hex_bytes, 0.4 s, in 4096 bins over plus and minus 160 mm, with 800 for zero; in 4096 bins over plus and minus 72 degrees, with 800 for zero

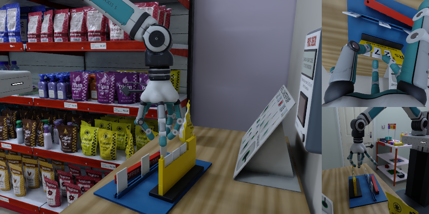R 0 220 651, 2 100 -4, 94 0 35, 37, tips 0 -26 147, 111 -36 131, 15 22 146, -15 21 147, -112 -37 130. Base. Camera 380, 0 22 98, 100 0 0

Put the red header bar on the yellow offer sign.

A008138598107F5390C4E800800800800800800800800800800800800800800800800800800
